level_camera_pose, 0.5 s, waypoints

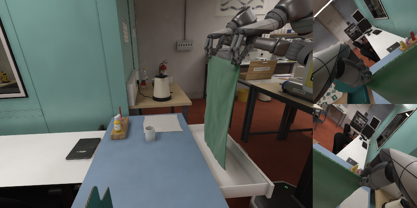R 277 74 847, -26 97 0, -97 -26 -1, 0, tips 17 44 135, 25 56 136, 5 53 136, -11 51 132. L 282 72 581, -26 97 -1, 97 26 2, 0, tips 17 -43 135, 25 -54 136, 6 -54 137, -11 -51 132. Base. Camera 1381, -2 36 93, 100 4 0
R569518462474597500403474499000t500500500i500500500m500500500r500500500 L571518395474597499597526502000t500500500i500500500m500500500r500500500 B500500500

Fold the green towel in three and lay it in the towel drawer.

R570518462t505537482i495478490m500489493 L570518395474597499597526501000t505464483i495520490m499513492r500499500 B499500500
